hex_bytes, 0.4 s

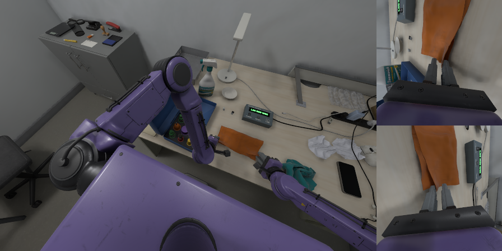R 384 668 169, 7 67 74, 26 -73 63, 16. L 158 668 264, 46 67 59, -26 73 -63, 16. Base. Head 25 62. Camera 698, 0 88 47, 100 0 0

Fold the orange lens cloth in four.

7DE93165D8197CD84AD3C7BB6C96597BC8017F5D49800800800800800
